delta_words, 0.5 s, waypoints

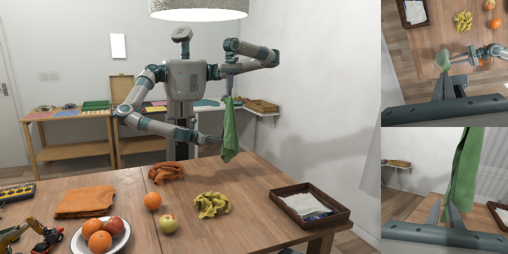R 168 510 1289, 85 30 44, 46 0 -89, 25. L 216 236 1305, 0 100 0, -96 1 -30, 1. Base. Camera 712, 0 32 95, 100 0 0

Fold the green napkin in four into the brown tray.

R right 17 down 7 away 9 tipaway 0 L right 0 tipaway 0 close 1 B500500500
